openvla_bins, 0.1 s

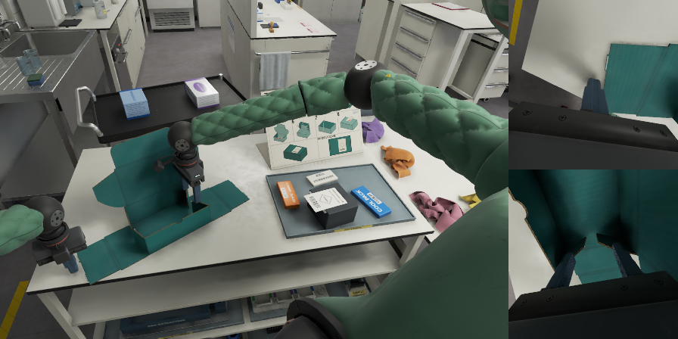R -201 73 1005, -2 78 63, -62 -50 60, 66. L -495 268 863, -2 78 63, 86 -30 40, 0. Base. Camera 774, 2 -78 -62

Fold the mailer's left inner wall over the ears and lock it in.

128 128 128 128 128 128 156 129 128 129 128 128 128 1 128 128 128
